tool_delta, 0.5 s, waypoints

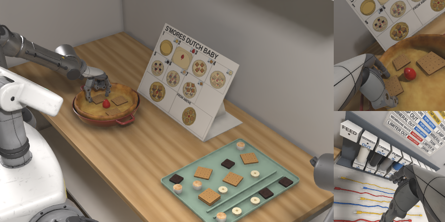R 436 926 852, 0 100 0, 97 0 24, 104, tips 9 -10 133, 25 112 135, 7 113 135, -11 113 131. L -281 1131 1735, 0 100 0, -80 0 -60, 36, tips 13 -15 134, 16 -86 135, 7 -48 70, -11 -46 63. Base. Camera 1163, -1 57 82, 100 1 0

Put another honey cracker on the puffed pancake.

R499500500500500500500 L502500479t500501500i500499500m500501509r500503508 B500500500
